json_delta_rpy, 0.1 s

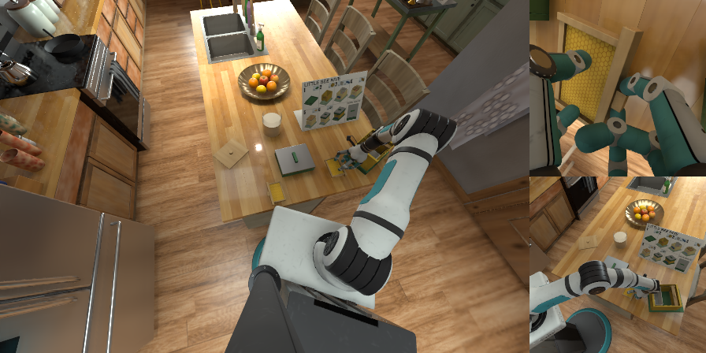R 608 -94 70, -17 31 -93, -15 -95 -29, 46, tips 0 -53 146, 17 -6 149, -13 -17 93, -11 15 149, -51 -16 147. Base. Camera 2 203 968, 40 12 -91, 29 -96 0

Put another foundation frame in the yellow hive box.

{"arm": {"position": {"x": 17.9, "y": 2.9, "z": 13.9}, "rotation": {"roll": -4.4, "pitch": -2.4, "yaw": -1.6}, "grip": 0.20, "index": {"index_x": -1.8, "index_y": -0.2, "index_z": -0.9}, "ring": {"ring_x": 0.8, "ring_y": -2.1, "ring_z": -1.0}}}
